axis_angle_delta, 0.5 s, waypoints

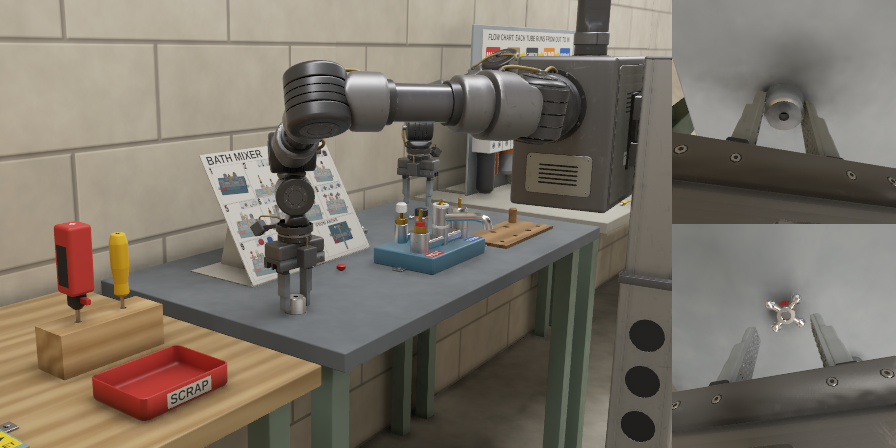R 612 -413 887, 0 0 -100, -100 -6 0, 56. L 461 403 839, 0 -1 -100, -24 -97 1, 39. Base. Camera -346 1535 1304, 52 -82 -22, -84 -54 1

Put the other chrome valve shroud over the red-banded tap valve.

right position: 0.0 0.0 0.0
left position: -0.3 -2.0 3.3; rotation: -0.76 -0.64 -0.10 0.1; gripper: 2.8
base: 0.0 0.0 0.0
